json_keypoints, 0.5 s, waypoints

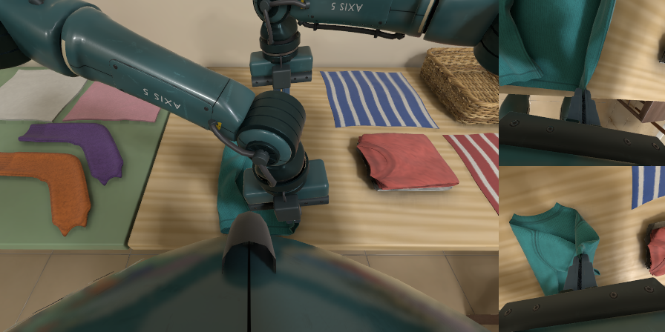R 520 -72 97, -2 -14 -99, -5 -99 14, 3. L 287 -75 53, 1 -25 -97, -2 -97 25, 3. Base. Head 0 52. Camera 104 0 424, 62 0 -79, 0 -100 0
{"right": {"points": [523.0, -56.0, 216.3, 520.5, -61.0, 95.9, 519.5, -83.4, 99.0]}, "left": {"points": [286.1, -45.1, 169.2, 286.7, -85.5, 55.6, 287.2, -63.6, 50.1]}, "base": [0.0, 0.0, 0.000], "head": [-0.001, 0.906]}

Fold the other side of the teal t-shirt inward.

{"right": {"points": [524.3, -0.3, 197.4, 520.4, -11.7, 77.4, 523.9, -35.7, 82.1]}, "left": {"points": [288.2, -16.8, 158.1, 287.8, -68.0, 48.9, 288.3, -45.4, 40.9]}, "base": [-0.2, -0.2, 0.000], "head": [0.001, 0.906]}
